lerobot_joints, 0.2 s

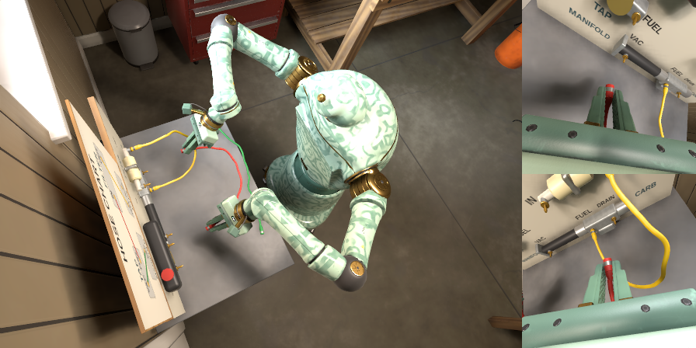R joints 137 39 -100 113 -132 86 66, 617 -130 183, 67 8 -74, -12 -97 -22, 12. L joints 129 41 -99 113 -137 79 73, 638 132 148, 69 -15 -71, 14 -93 33, 12. Torso joints 156. Base. Camera 706 325 1134, -27 -27 -93, -89 43 13
{"right_j1.pos": 136.8, "right_j2.pos": 38.5, "right_j3.pos": -100.2, "right_j4.pos": 113.2, "right_j5.pos": -131.6, "right_j6.pos": 86.4, "right_j7.pos": 65.6, "right_grip.pos": 11, "left_j1.pos": 129.1, "left_j2.pos": 41.1, "left_j3.pos": -99.2, "left_j4.pos": 112.9, "left_j5.pos": -136.7, "left_j6.pos": 79.1, "left_j7.pos": 73.1, "left_grip.pos": 11, "t1.pos": 155.5, "forward.pos": 0.0, "left.pos": 0.0, "turn_left.pos": 0.0}

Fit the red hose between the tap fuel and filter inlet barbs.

{"right_j1.pos": 134.3, "right_j2.pos": 31.9, "right_j3.pos": -98.4, "right_j4.pos": 102.5, "right_j5.pos": -128.9, "right_j6.pos": 81.5, "right_j7.pos": 61.8, "right_grip.pos": 0, "left_j1.pos": 127.0, "left_j2.pos": 42.4, "left_j3.pos": -96.6, "left_j4.pos": 107.1, "left_j5.pos": -131.2, "left_j6.pos": 72.1, "left_j7.pos": 66.0, "left_grip.pos": 0, "t1.pos": 154.6, "forward.pos": 0.0, "left.pos": 0.1, "turn_left.pos": 0.0}
